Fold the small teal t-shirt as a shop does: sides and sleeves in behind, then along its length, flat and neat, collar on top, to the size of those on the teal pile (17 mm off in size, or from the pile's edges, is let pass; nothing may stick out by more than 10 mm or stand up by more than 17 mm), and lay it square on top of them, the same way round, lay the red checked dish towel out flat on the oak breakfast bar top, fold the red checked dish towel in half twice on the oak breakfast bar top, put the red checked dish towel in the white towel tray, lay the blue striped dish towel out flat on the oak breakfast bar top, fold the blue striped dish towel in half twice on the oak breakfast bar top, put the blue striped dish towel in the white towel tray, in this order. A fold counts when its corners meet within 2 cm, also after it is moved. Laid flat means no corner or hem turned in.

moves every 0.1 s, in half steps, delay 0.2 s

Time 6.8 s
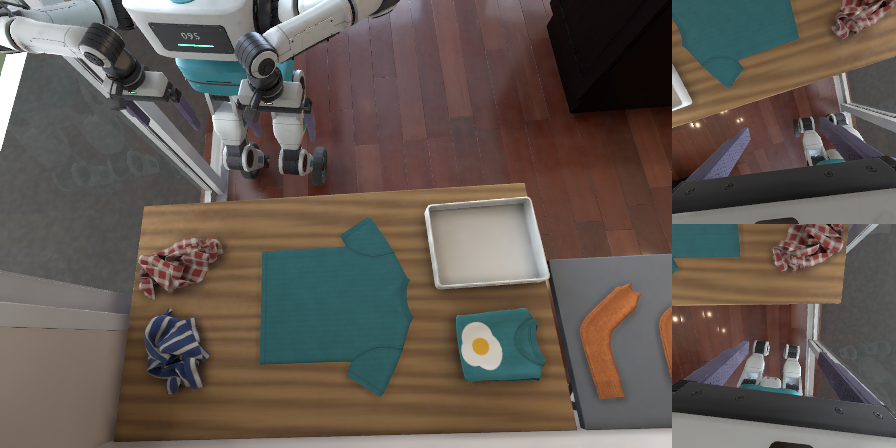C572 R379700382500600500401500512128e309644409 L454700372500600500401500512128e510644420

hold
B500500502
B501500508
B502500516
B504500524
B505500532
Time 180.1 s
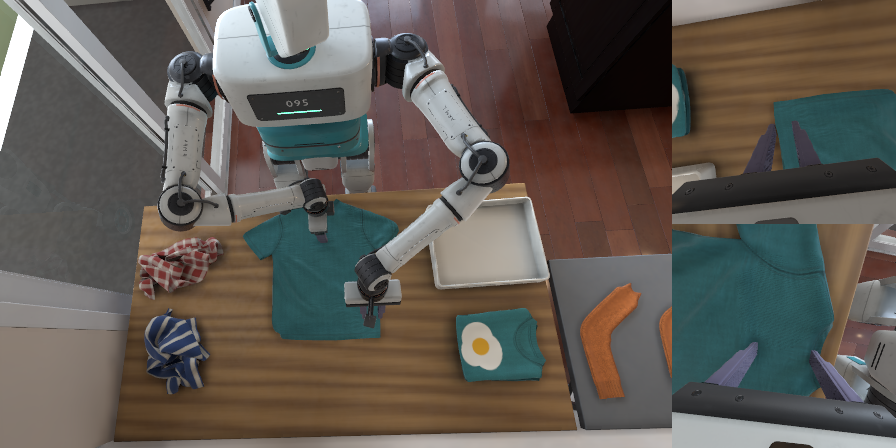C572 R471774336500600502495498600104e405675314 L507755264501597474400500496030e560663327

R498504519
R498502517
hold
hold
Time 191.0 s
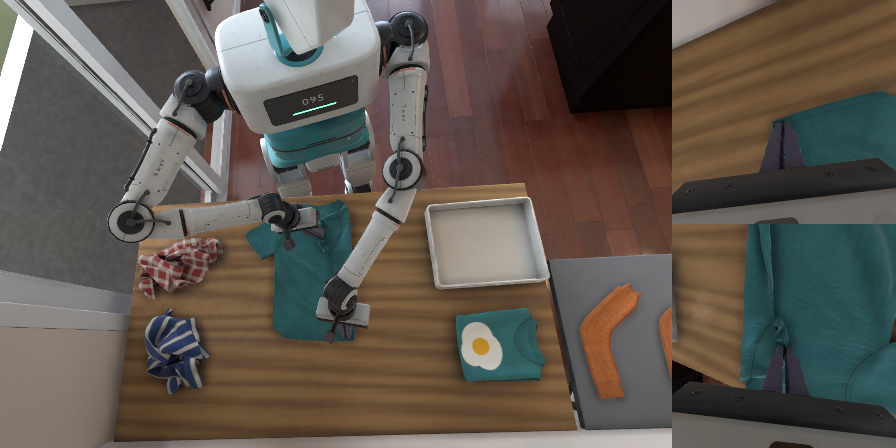C572 R468771326533594501406533496005e380676307 L489771252501595468402507516010e525684335

R498502498499500513513 L498502498501500504504
R498502498499500513500 L496500501
R496502501501500512500 L498500500501500504500
R487502499501500512500 L489500498501500506500
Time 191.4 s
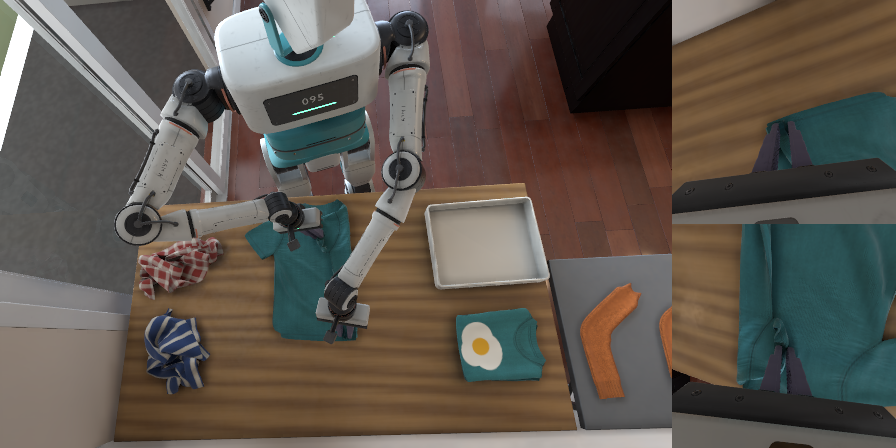C572 R467772326524597501403524495018e386675305 L488772252499595469401504517016e525684335

R479500498498500511497 L483500498502500510500
R475500499498500511500 L479500498502500510500
R475502499500500510508 L482502500500500510497
R475502497501500512500 L480502500501500512500
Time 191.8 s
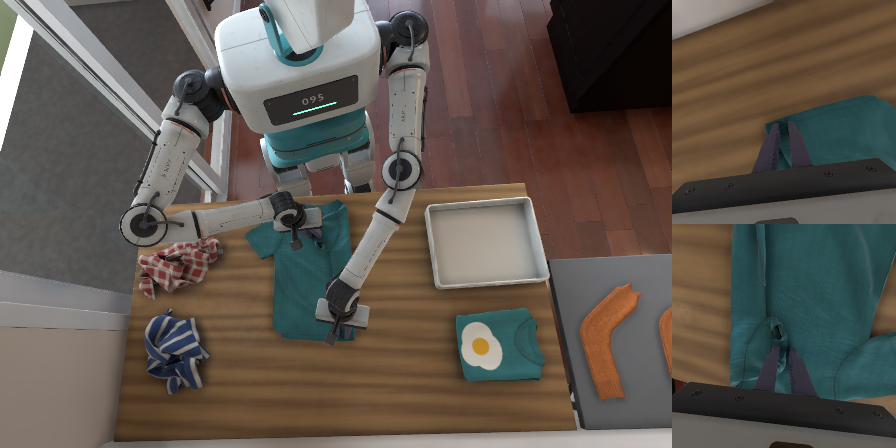C572 R463772326515599500401515495018e388673304 L485772252493595470401498516016e523685335

R475502497499500513500 L481500498503500512505
R475502499498500511500 L479500498502500510500
R475502499500500510500 L480500500500500510500
R475502497501500512500 L482502500501500512500
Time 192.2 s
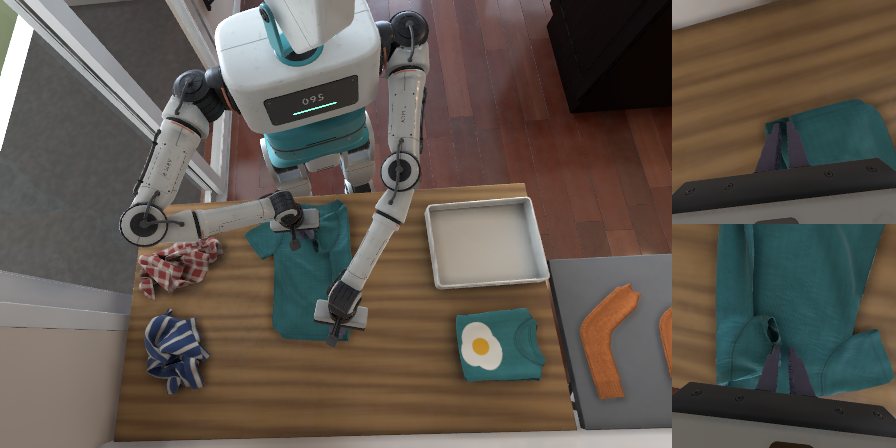C572 R459772326508600500400508495016e389672304 L481772252486595471402490516011e523686336

R479498498498500511507 L484500500502500510510
R490482500499500506500e507478496 L498482509500500502500
R498464502500500502506 L515464519499500494519
R505454503 L528456523498500492500
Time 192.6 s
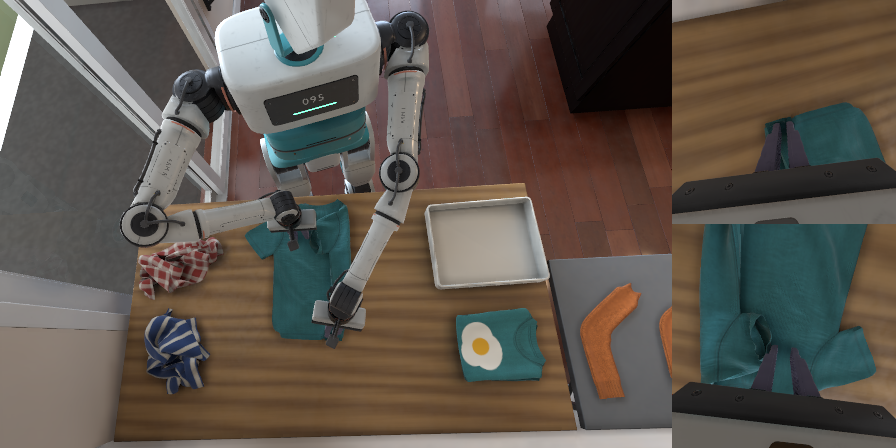C572 R454772325500600500400500495023e390671304 L477771252479594472403483516013e522687336

R505456503 L526460523500500492500
R504474501 L516476515
hold
R500500500
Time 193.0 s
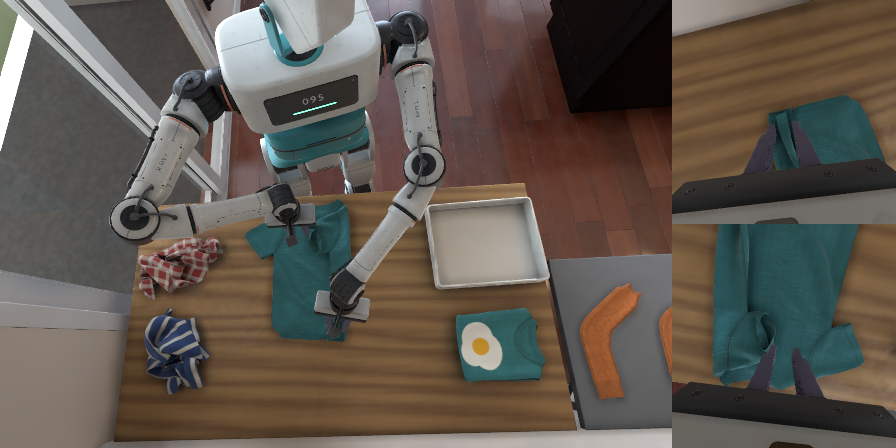C572 R454762326500600500400500495029e389664304 L482762257485594471402489516030e536678335

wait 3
R502500500
L502500500 B500500498
R502500500 L504500501 B500500496
R504500499500498500500 L506500501 B500500494
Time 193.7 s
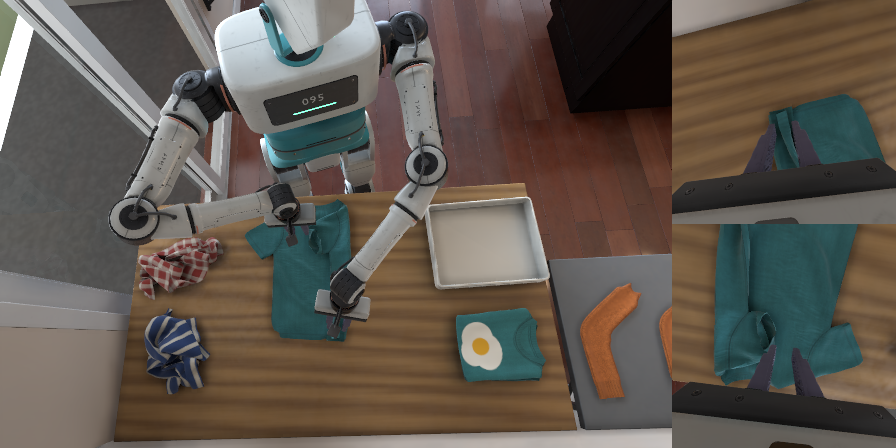C572 R454762326500600500400500495029e390664304 L482762257485595471402489516030e536678335

R506500499 L508500500500498500500 B500500493
R506500501500498500500 L513500501 B500500491
R508500500500496500500 L517500502500498498500 B500500489
R510500498500496500500 L519500502500496498500 B500500487
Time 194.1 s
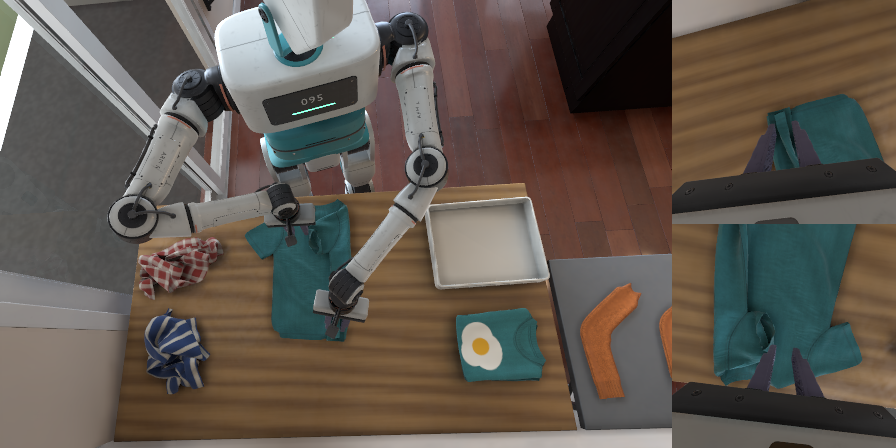C572 R454762326500600500400500496029e389664305 L481762257484595472402489517030e536678334

R512500497500496500500 L521500502500496500500 B500500486
R514500499500496500500 L525500503500494500500 B500500485
R516500498500494500500 L531500503500494500500 B500500483
R518500498500494500500 L531500503500494500500 B500500482
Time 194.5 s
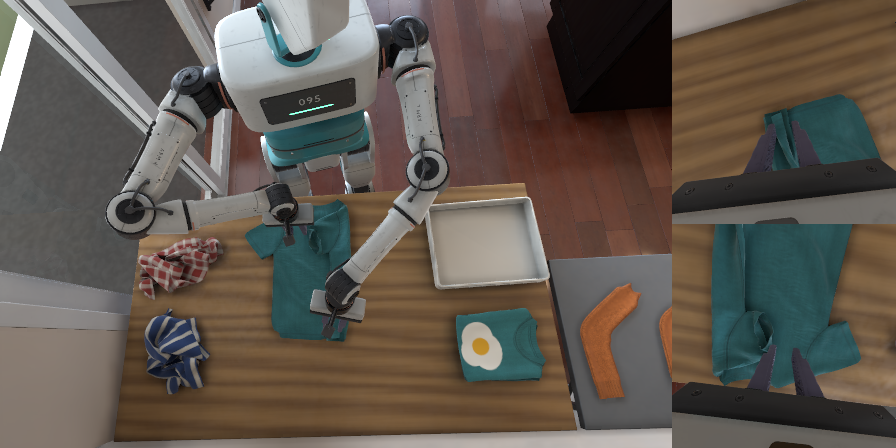C572 R453762326500600500400500497029e387664307 L479762257485595472402490519030e536678331

R518500498500494500500 L534500505500494500500 B500500481
R520500498500492500500 L538500504500492500500 B500500480
R522500497500492500500 L540500503500492500500 B500500479
R521500495500492500500 L540500505500492500500e532484505 B500500478
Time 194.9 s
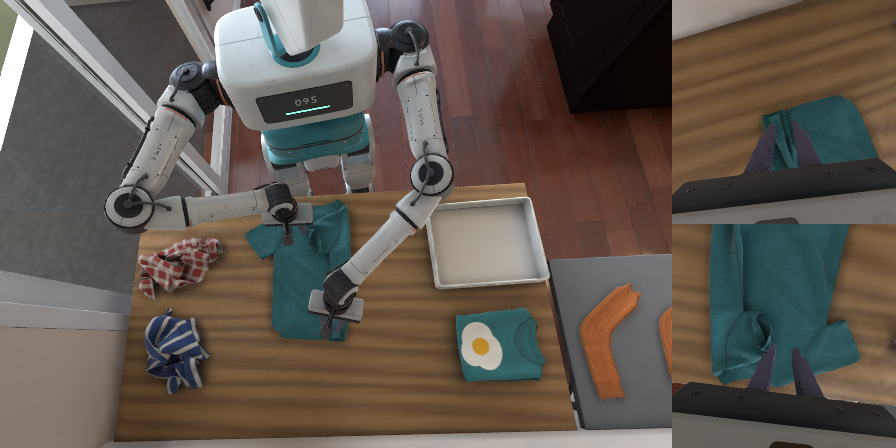C572 R452762326500600500400500498029e385665311 L478762257484595472402490520030e539676327

R523500495500492500500 L544500505500492500500 B500500477
R524500497500492498500 L546498504500492500500 B500500477
R526500496500492498500 L546500506500492500500 B500500477
R526500496500490500500 L548500506502490500500 B500500476
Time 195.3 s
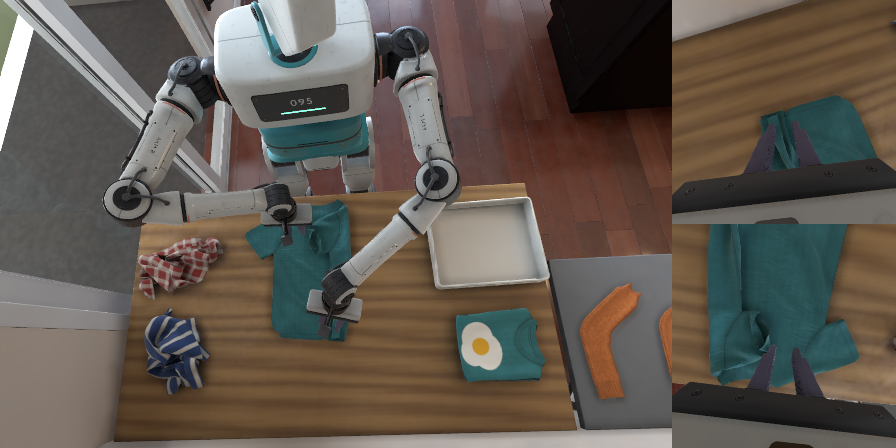C572 R452762326499600500400499499029e384665315 L477762257484594471403490520030e541673323

R526500496500490500500 L548500506502490500500 B500500476
R526500496500490500500 L548500504500490500500 B500500477
R526500496500492500500 L548500506500492500500 B500500477
R528500498500492500500 L550500505500492500500 B500500477
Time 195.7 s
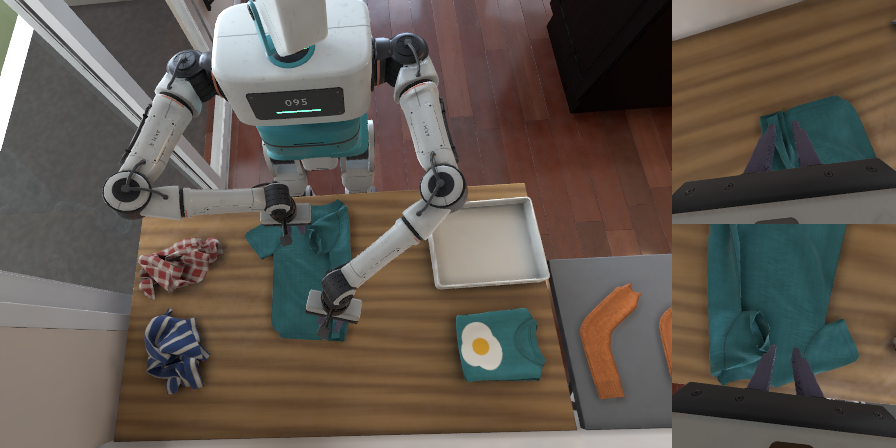C572 R452762326500600500400500499029e383665319 L477762257484595472403490520030e542672320

R526500496500490500500 L548500506500490500500 B500500478
R524500497500490500500 L548500506500490500500 B500500479
R526500496500492500500 L546500504500492500500 B500500480
R524500497500492500500 L544500505500492500500 B500500480
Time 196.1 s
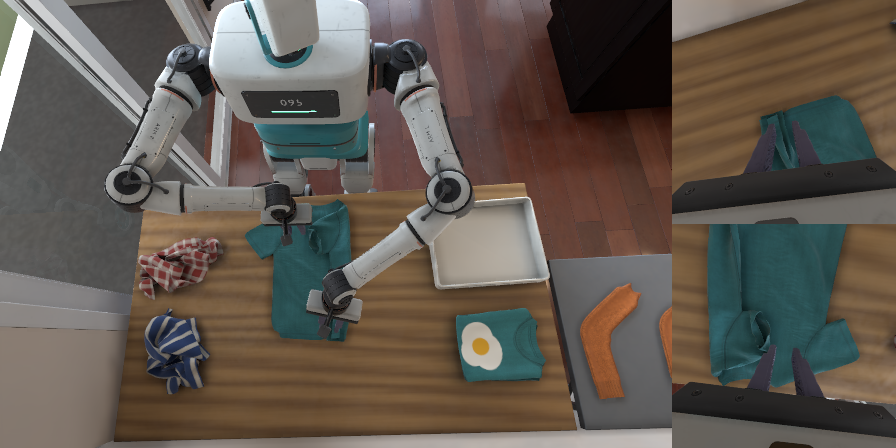C572 R452762326500600500400500499029e383666323 L477762257484594471403490520030e545671316

R521500495500492500500 L542502505502492500500 B500500481
R522500497500492498500 L540502503502492500500 B500500483
R522500497500492498500 L540500503500492500500 B500500485
R522500497500492500500 L536500504500494500500 B500500486
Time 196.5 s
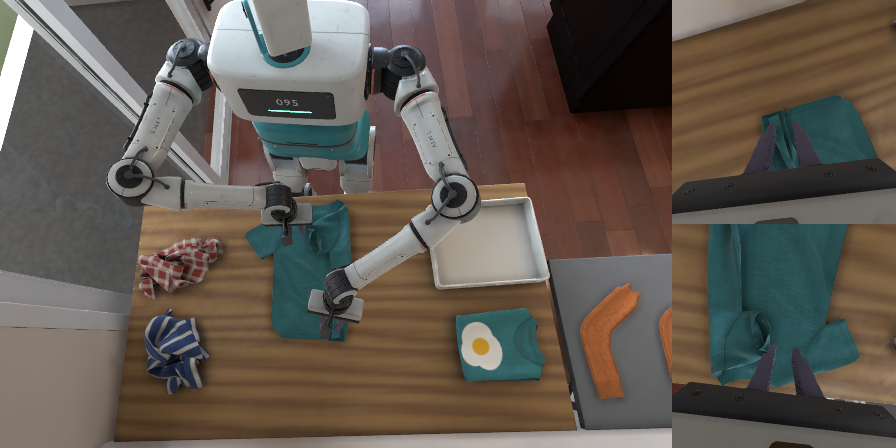C572 R452762326499600500400499498029e383667326 L478762257484595472403489520030e547670313

R518500498500494500500 L533500503500494500500 B500500487
R516500497500496500500 L530500504500494500500 B500500489
R514500499500494500500 L525500503500494500500 B500500491
R512500499 L523500503 B500500492
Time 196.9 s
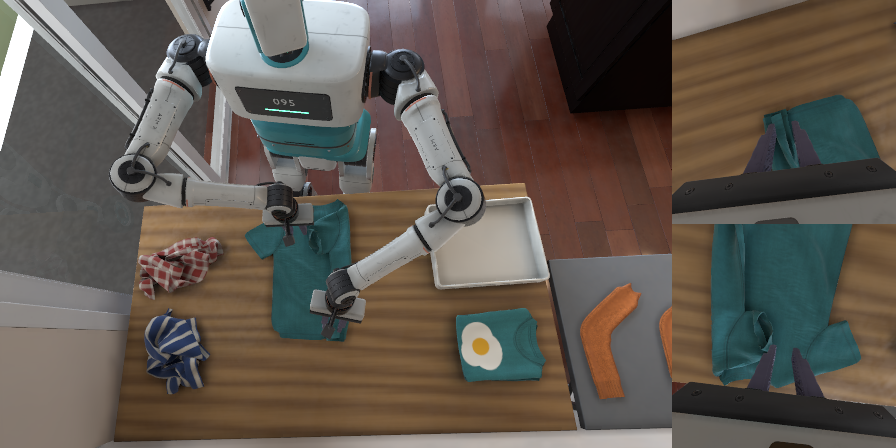C572 R453762326500600500400500497029e383668329 L480762257484595471402489519030e550669312

R510500498500496500500 L521500502500496500500 B500500494
R508500498 L515500501 B500500496
R508500498500498500500 L513500501500498500500
R506500499 L511500502
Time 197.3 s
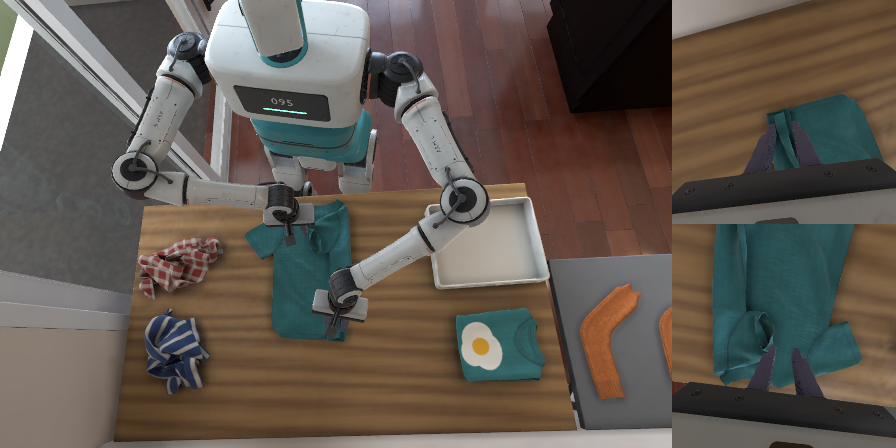C572 R454762326500600500400500496029e384668330 L481762257484594471402489518030e551668311

R504500499498498500500 L509500502500498500500
R502500500 L504500501
hold
hold
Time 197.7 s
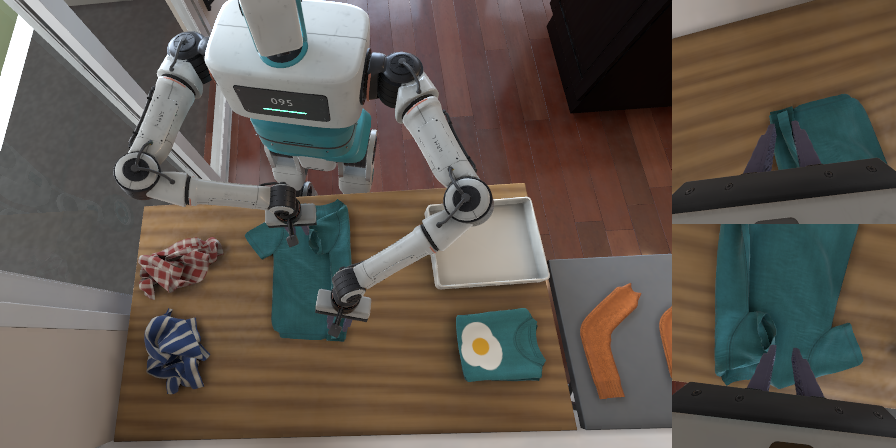C572 R455762326500600500400500495029e385668330 L483762257485594471402489516030e553668312

R528504504500490502492 L490506494501498496510
R553508509499480504484 L481512488502496489520
R562508511499478504500 L478516484501494487500
R562508511499478504478 L478516484501494487530
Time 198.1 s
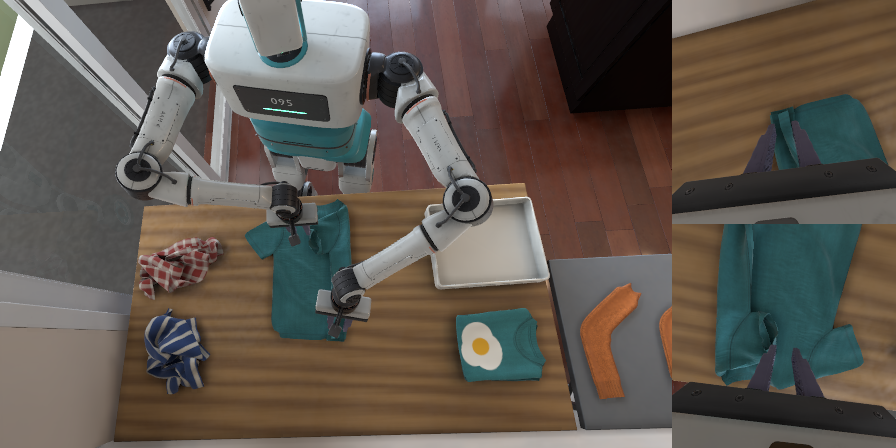C572 R457763326499600500400499492029e388668329 L482763257486595471402490516030e551669311

R562508511499478504500 L478516484501494487500
R557510510499480504500 L480516486501496487500
R536522506500488502500 L488520490
R511534502500496500500 L495524497500498498500
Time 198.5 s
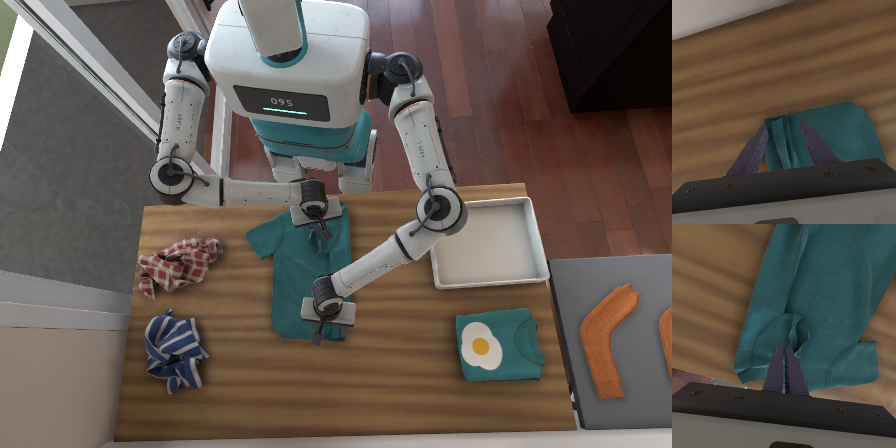C572 R473765329495600499404494473005e408672328 L477767253498596472401501511060e535671307

R500540500 L500528500
R498536500498500498518 L500526500500500500505
R491522498498500500500 L504516499
R484506493500502502532 L506506501500498502510
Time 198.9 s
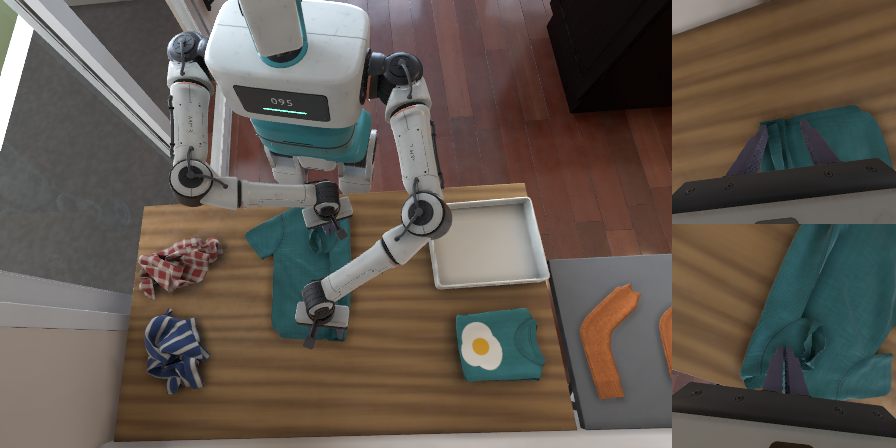C572 R476771329494600498405494470005e410675328 L476772252500596473401503510060e533674307

R480502492502502500500 L508504500500496502500
R482502494501500496540 L506504501500496500516
R485502495501500496521 L506504501500496500500
R485504497502500498517 L509504502500498500505
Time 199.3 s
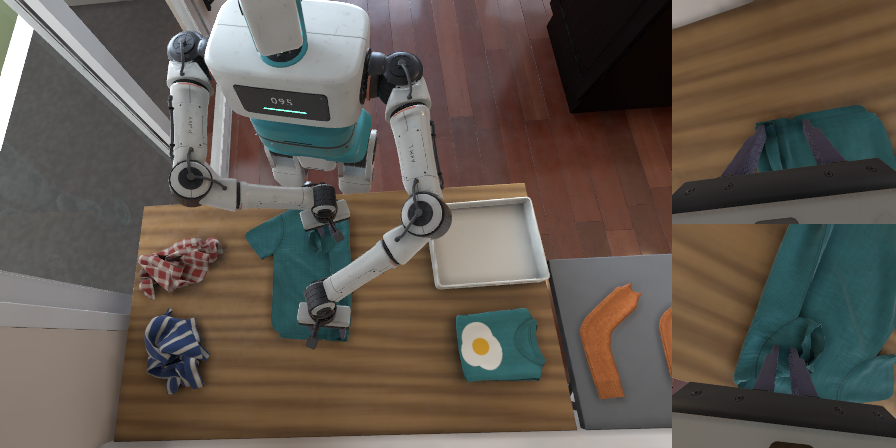C572 R473773328494600498405494470030e408676328 L476773252500596473400503509070e533675307

R483504496502500498500 L511504502500498502500
R485504495502500498514 L509504502500496502505
R482502494 L507504503
R483502496500502500514 L507504503502498500505
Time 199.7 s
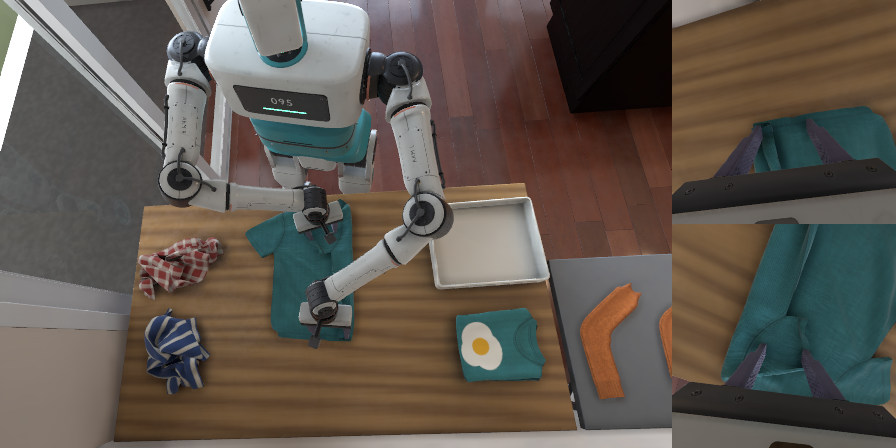C572 R470773328498600499405498470065e403676328 L478773252501596472400503507081e534675307

R482504494 L509504502
R485500495500500500500 L508500500500498502500
R489482496 L506484501
R495464497 L502466500
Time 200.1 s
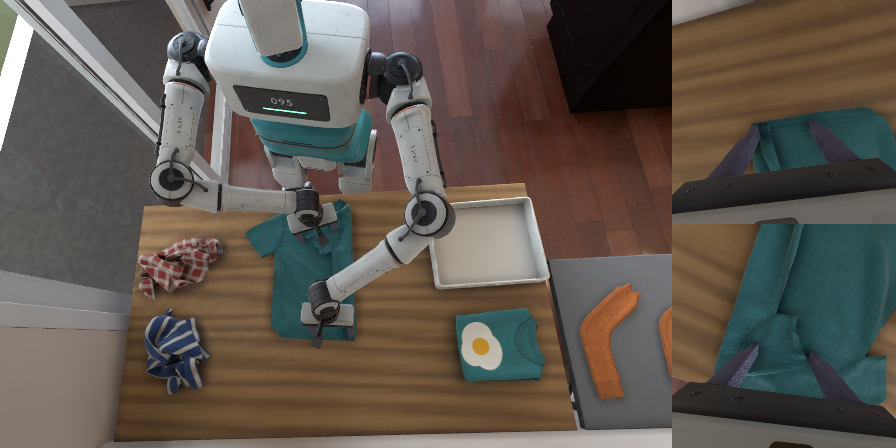C572 R467774327499600499404499471093e399676328 L479773252501596472400503505091e535675307

R500456500 L500454500
R498458500 L500456502
R500474500 L500474500
hold
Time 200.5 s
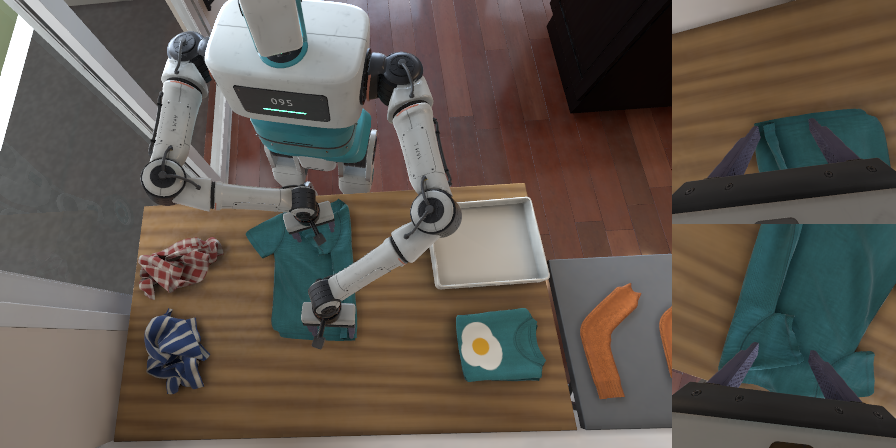C572 R465766326499600499404499471093e396670328 L480766252500596472400502504091e538670307

hold
hold
hold
R509500504500516500490 L504502499502500500491
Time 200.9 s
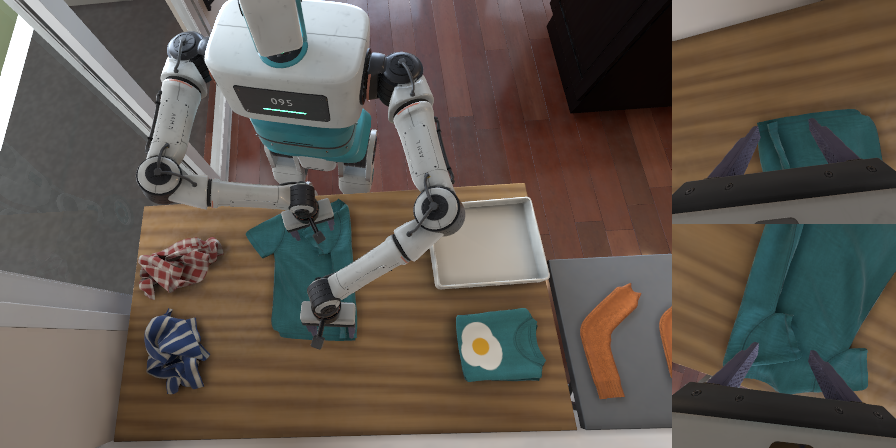C572 R465764326499600499404498471093e396670328 L480763252501596472400502504091e538669307

R518502508500530502480 L510502500502500502481
R523502509500534502500 L512502499503500503500
R523500511500536500470 L512502499503502503471
R521500510500536500500 L512502499503502503500
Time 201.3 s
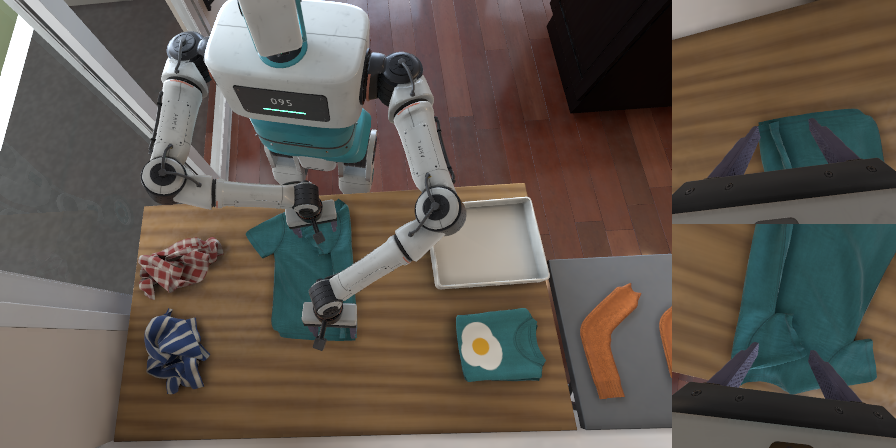C572 R468764327498600500401498485093e398670328 L481764252500596474400501504091e539669308

R521502510500536502475 L512504499503500503461
R521502512500536502500 L512504499503500503500
R523502511500536500490 L512502499505500503486
R523502509500534500500 L512502499
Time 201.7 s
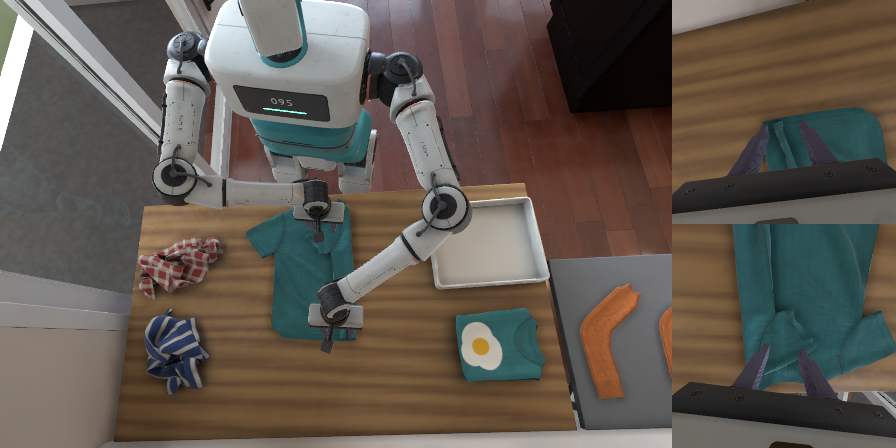C572 R473764329497600501401497513053e403672328 L484764252497597476400498505052e542670308

R521502510502534500490 L512502499502502502490
R521500510502536500500 L512502499503502503500
R523500509500536502490 L512502499503500503490
R523502509500534502500 L510502500503500503500
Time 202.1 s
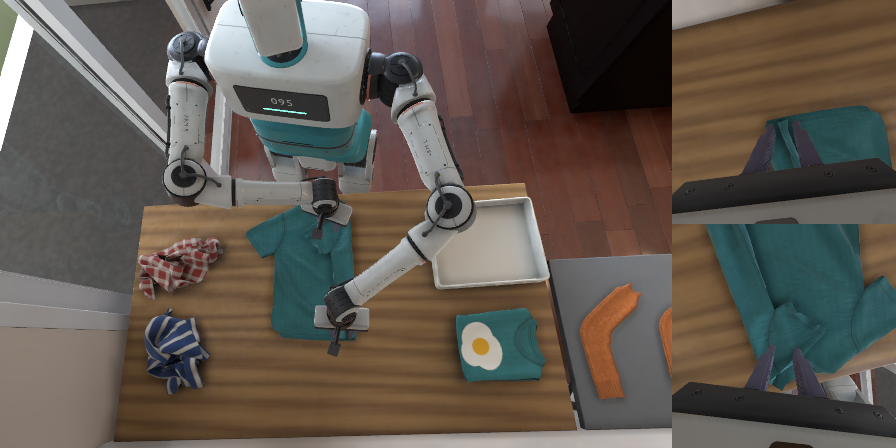C572 R477765332497600502408496540033e408673328 L486765252495598478400496506033e545671309

R521502512500534500490 L512502499503500503491
R521502510500536500500 L512502499503502503500
R523502509500536502493 L512504499503502503493
R521502510500536502500 L512504499505500503500
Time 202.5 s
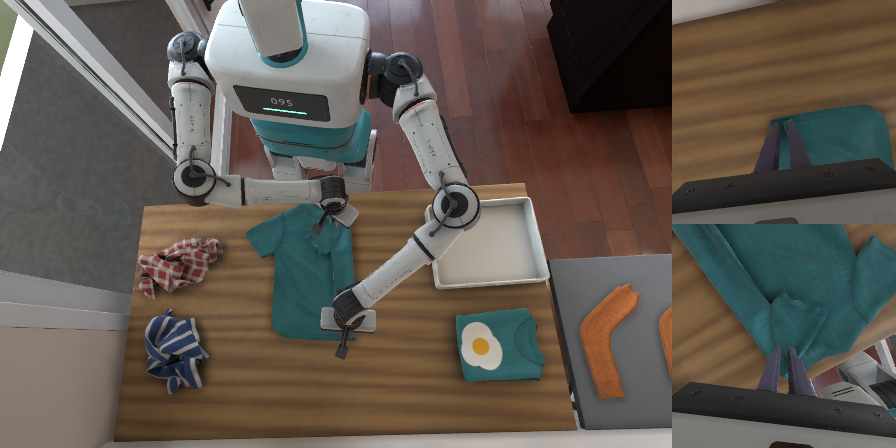C572 R482765334497600504423495563013e412675328 L489765252492598481400493506014e547671310

R519504510500532500500 L510504500
R512518506500518500500 L506514501
R504532501500506500500 L502528500
R500538500 L500534500
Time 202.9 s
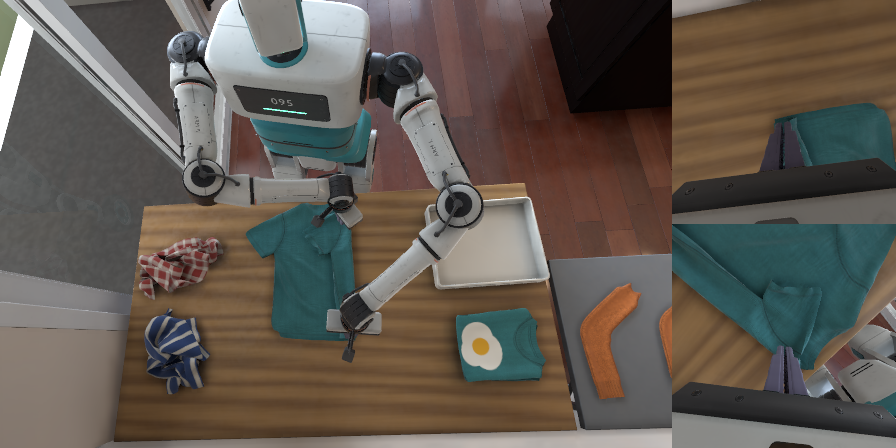C572 R487766336497600505441494580003e417676329 L491766252490598483401491506003e549672311

R500536500500500500511 L498532500500500500513
R497522505502502502500 L494518499500502502500
R495506507505502503521 L488506501500502502525
R492502510500502502500 L486500501500502498500
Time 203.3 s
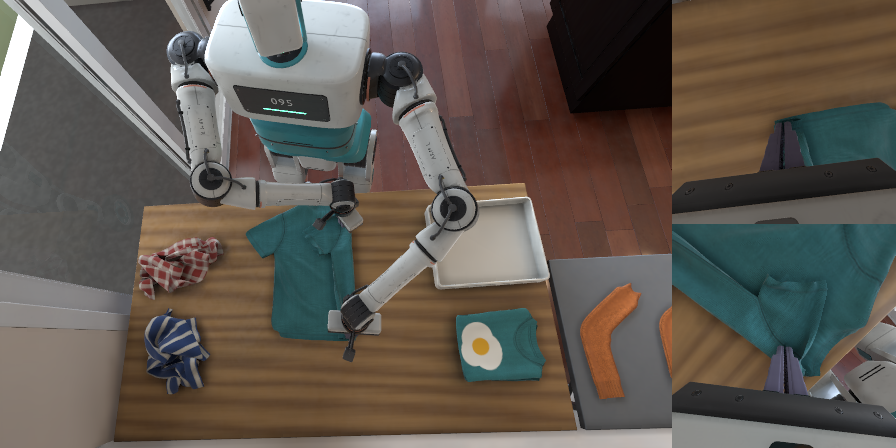C572 R487774336496600505442493582003e418681330 L491773252490598483401491507003e548676310

R492502512495502497532 L486502501498502492522
R492502510 L488502501500500492500
R492504508497500497510 L488502501501500494512
R492504510498500498500 L488502501499500496500
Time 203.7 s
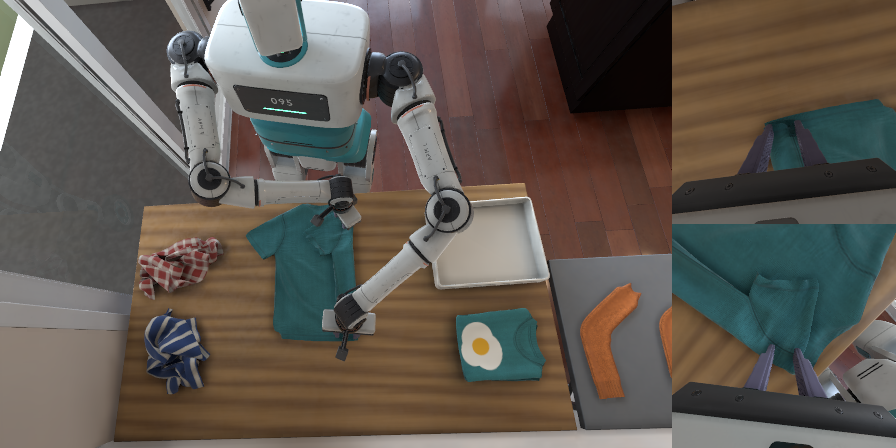C572 R486773338497600504443495582035e418681330 L488773252493598483400494508040e545676309

R492504510498502500510 L486502501499500496512
R490502510 L486502501
R492500508500500500500 L488498501
R495482505 L492480500500500500500
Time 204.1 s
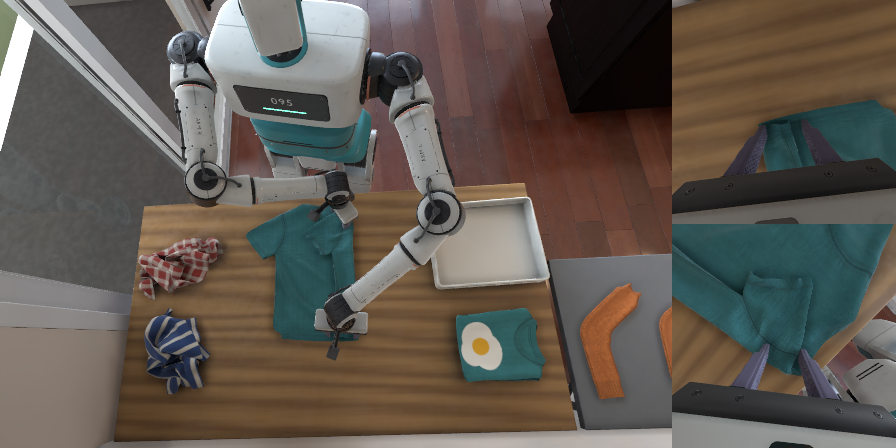C572 R484773340498600502444497583055e416680329 L485773252496598483400498508064e541676308

R497460503 L496458501e506472499
R498450502 L500448500e508462500
R500452500e491480498 L500452500e510472500
R500472500 L498472500
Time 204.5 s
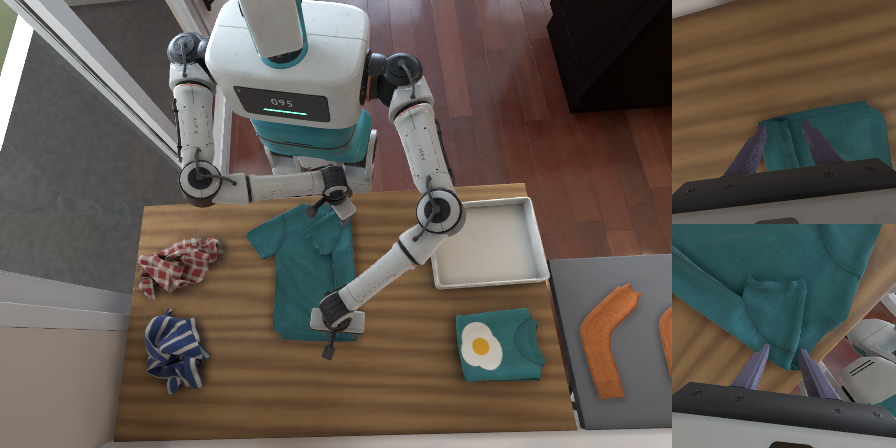C572 R483766341499600502444498583055e414676329 L484766252497598483400498508064e541671308

R498492500500500500500 L500494500
hold
L500500500
R495500497500498500497 L503500503500500500497
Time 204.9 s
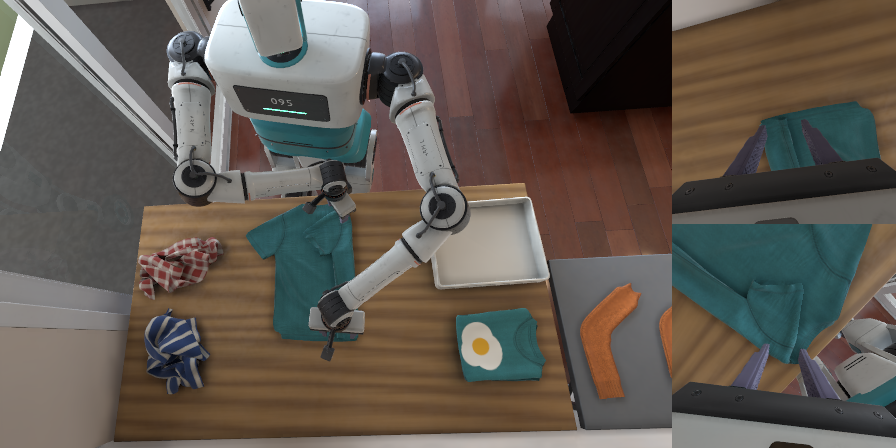C572 R483763341499600502444498583055e413675328 L484762252496598483400498508064e541669308

R464498484500484500500 L515498519502498500500
R429496469500470500500 L528496535506494499500
R414494462500464498500 L534494542506492499496
R411494460500462498496 L534494544506492499493
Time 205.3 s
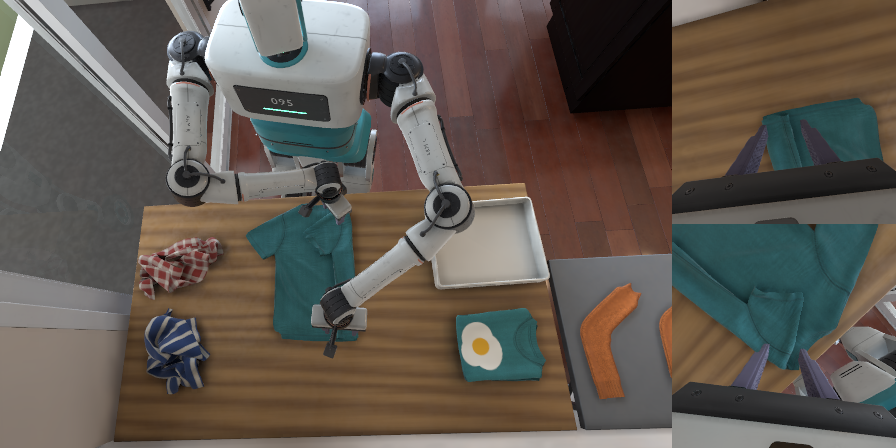C572 R478762339499600501437498578053e409674328 L486762255497599484400498506061e543669309

R414494462500462500500 L534496544508492498500
R416494461498464500497 L534496544508492498496
R414494462498464500500 L534496544506492499500
R417496459498464500500 L528496545505494497500
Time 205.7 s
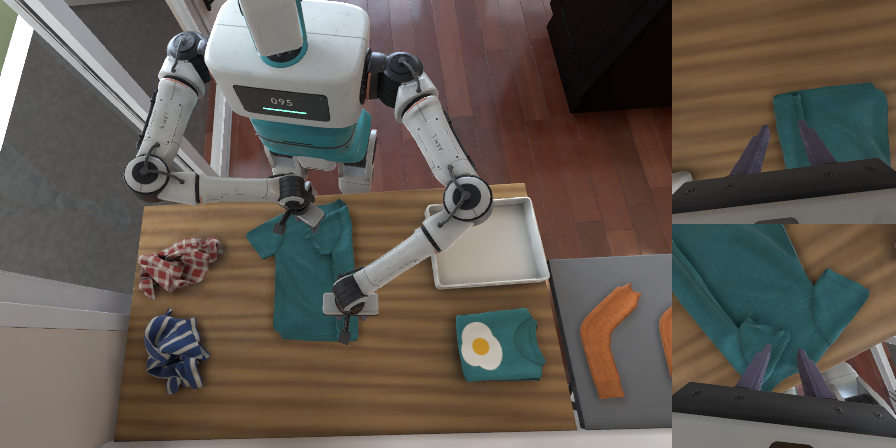C572 R456761329500600500416500554045e385669330 L495760266499599489400499499050e554666312

R441498446496468501500 L506498554
R465500434495474503496 L482500566502498500496e507488505
R476500428495478503500 L472500570
R478498427492478502500 L469500571
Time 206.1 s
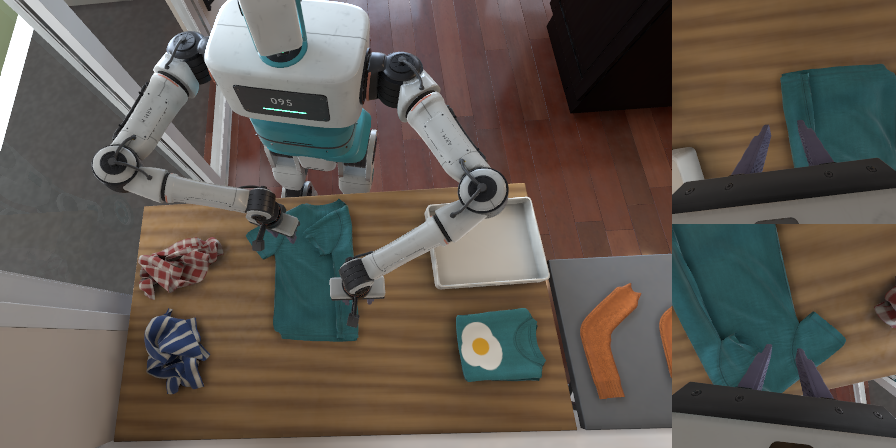C572 R442760318500600498405501532041e373667334 L496760278500600491400500496046e559664315

R478498427492478502500 L469500571
R476500428492478502496 L469500571502500500496
R478500427492476502500 L471500570
R477500425492476502500 L471500570
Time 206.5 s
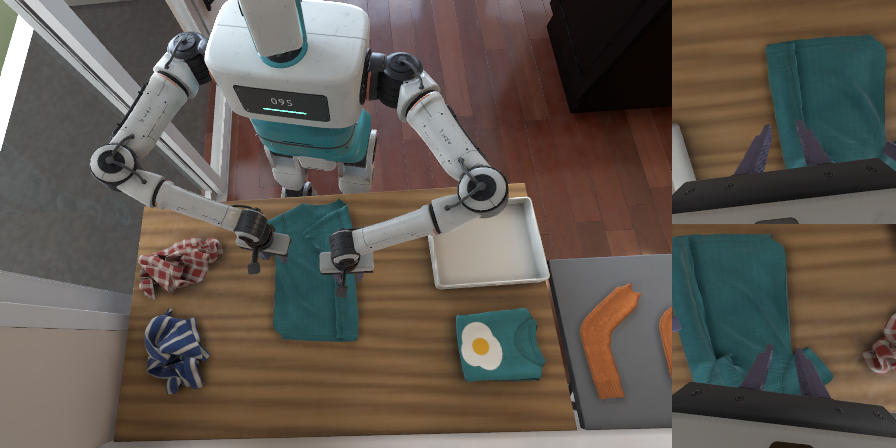C572 R437760303500600493402501518037e372667334 L491760292500600491400500496042e558663314

R478500427492478502500e502500500 L469500571
R478502431490480500497e505500497 L466502567500500500496
R491504441490482500500 L448504551498500500500
R505506450490486500500 L432506534
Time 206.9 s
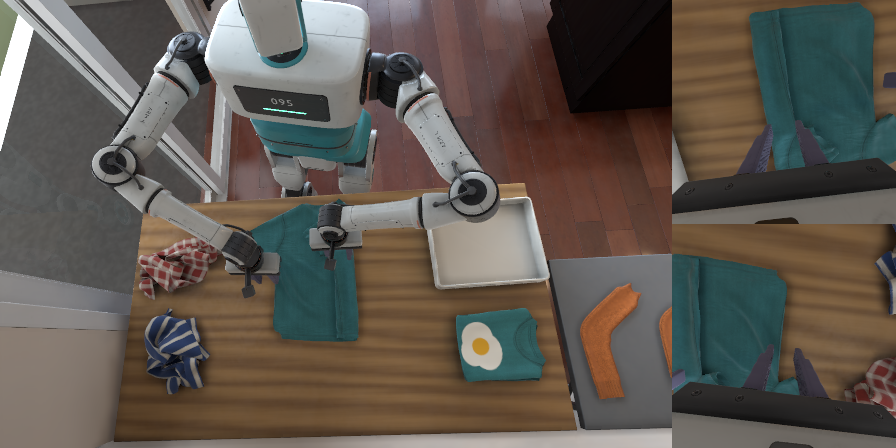C572 R432760287500599488400500500034e373667334 L484760308501600491400500496038e554664313

R512506454489490498500 L424506525498500500500
R510506455489490498500 L422506526496500501497e410506481
R511506457491490498500 L422506526494502501500
R511506457491490498497 L424508525
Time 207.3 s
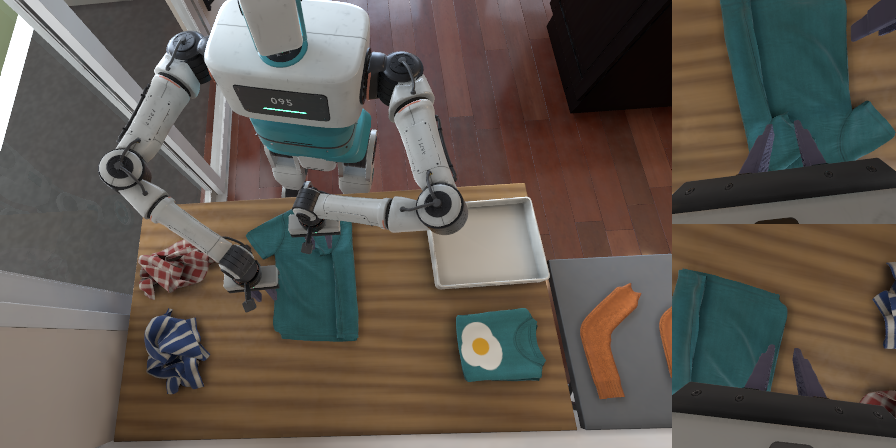C572 R433761276502598481401500490034e376669333 L469761316501599489400500496035e539666308

R511506457489490498500 L424508525496500501500
R513508456489488498500 L424506525494500501497
R511508457490488500496 L422506526494500501500
R511506457492490500500 L423506523496500501500
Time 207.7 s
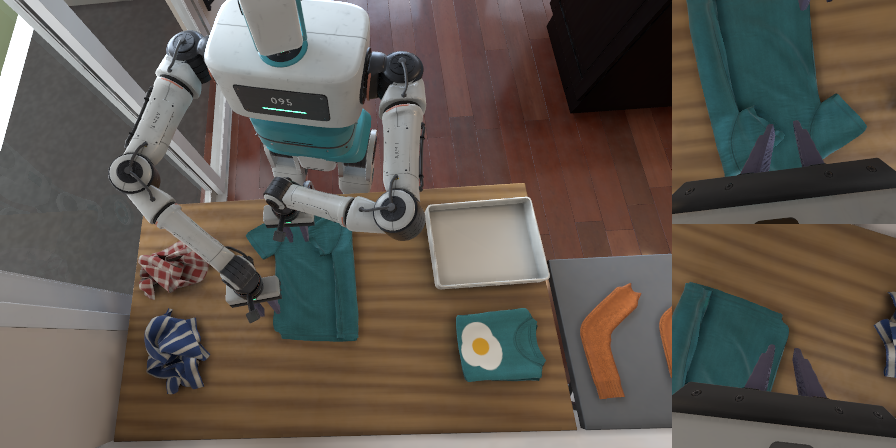C572 R435763266505597475402501481034e379672332 L452762322501599485400500496032e519669306

R509508467494494499500 L425508515498500500500
R508512480 L427512504
R507514484 L428514500
R509514484 L428512500
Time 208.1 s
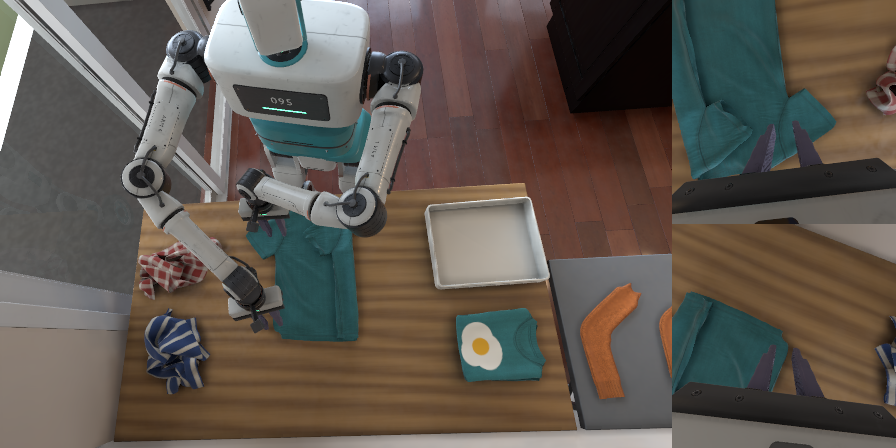C572 R437765258507595470403500475030e385676330 L433765326501599483400501496032e497673310

R509514484 L426512500
R507512484 L433512501
R504508491 L459506501
hold
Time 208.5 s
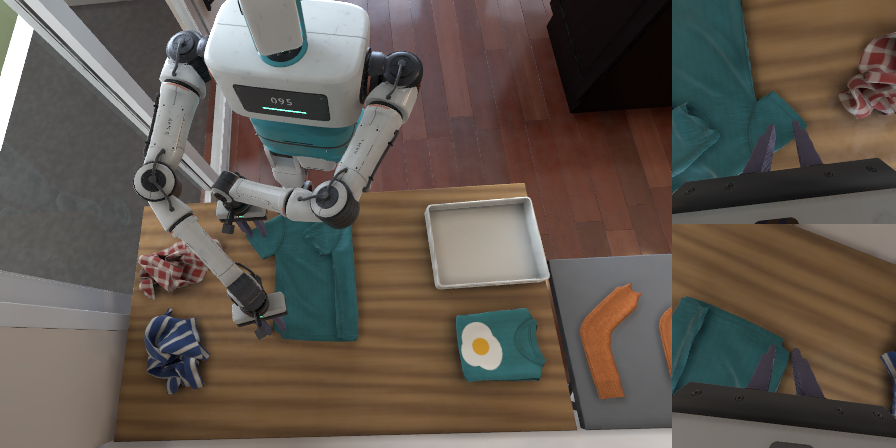C572 R439768254507595470403500475030e390679330 L417768326501599483400501496032e484677317

L500500500
hold
hold
hold
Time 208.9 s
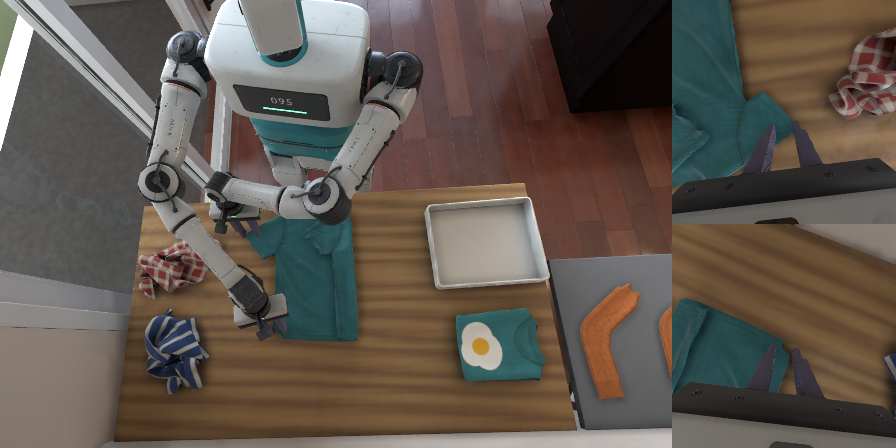C572 R439768254507595470403500475030e391679330 L415768326501599483400500496032e483678317

R502506502 L502508498
R505514503 L502516498
R507518503 L502520500
R507516503 L502520500
R505516503 L502518500
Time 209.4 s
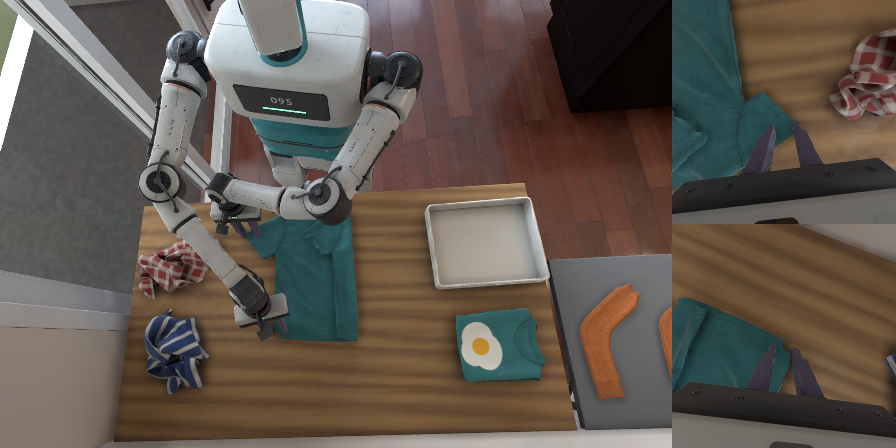C572 R440770254507595470403500475030e391680330 L415769326501598483400500496032e483679317

R505516503500500500493 L500516500500500500493
R507510503 L502510500
R507506503500500500490 L504504499500500500490
R505506503502500500490 L506502499500500500490
